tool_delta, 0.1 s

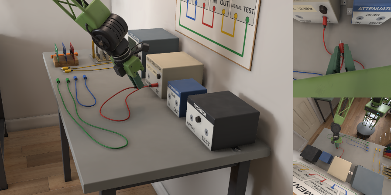R -14 469 1156, 39 87 30, 61 0 -79, 12. Base. Camera 1344, 1 40 92, 100 -2 0

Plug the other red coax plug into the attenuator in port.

R507528520490501516488 B500500500
